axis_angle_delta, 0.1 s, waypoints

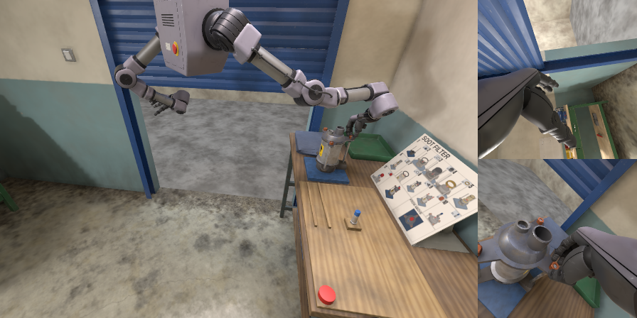R 590 -437 1071, 2 5 -100, 47 88 5, 17, tips 15 31 125, 22 63 125, 5 63 125, -11 40 66, -27 38 59. L -87 464 1054, -83 26 -49, -21 -96 -16, 96, tips 15 12 123, 26 -105 124, 5 -106 125, -16 -106 122, -40 -102 103. Base. Camera -399 -910 1543, 48 69 -54, 83 -56 1

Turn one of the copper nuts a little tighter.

right position: 0.0 0.0 0.1; rotation: -0.16 0.16 -0.97 0.8; gripper: 0.0; thumb: 0.0 0.0 -0.1; index: 0.0 -0.5 0.0; middle: 0.0 -0.6 0.0; ring: 0.0 0.0 0.0; little: 0.0 0.0 0.0
left position: 0.0 0.0 -0.1; thumb: 0.0 0.0 0.0
base: 0.0 0.0 0.0
